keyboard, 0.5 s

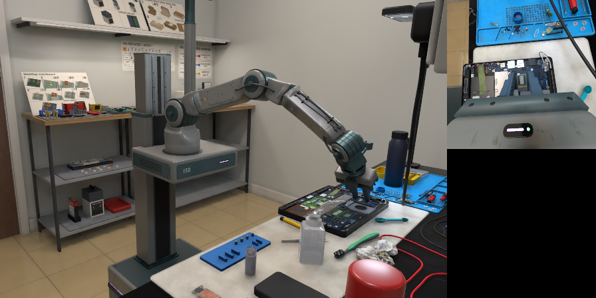R 444 378 1018, 42 80 42, 71 -1 -71, 28. Base. Camera 409, 1 23 97, 100 -2 0

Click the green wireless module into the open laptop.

> d9 r8 w9 k2 j3 x28
